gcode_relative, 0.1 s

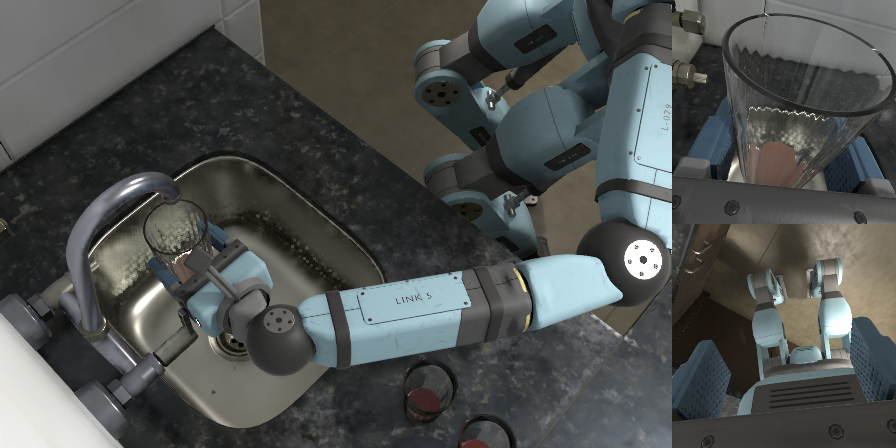R 433 8 435, 0 0 -100, 0 -100 0, 94. L 656 622 194, 67 -72 -17, -73 -68 4, 63. Camera 505 1044 974, -3 -51 -86, -100 3 2

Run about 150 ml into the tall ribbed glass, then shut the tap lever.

T2 G91 G1 X0.7 Y-4.7 Z2.6 A0.0 B0.0 C0.0 S53.0
